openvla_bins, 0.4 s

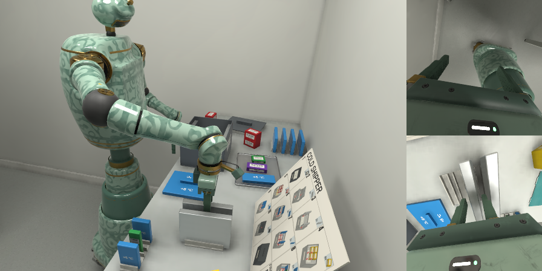R 15 206 750, -2 90 43, -17 42 -89, 34. L -174 72 1531, -3 90 44, -8 43 -90, 110. Base. Camera 1498, 2 -90 -44

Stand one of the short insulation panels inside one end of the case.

128 131 130 128 128 128 78 128 128 128 128 128 128 255 128 128 128
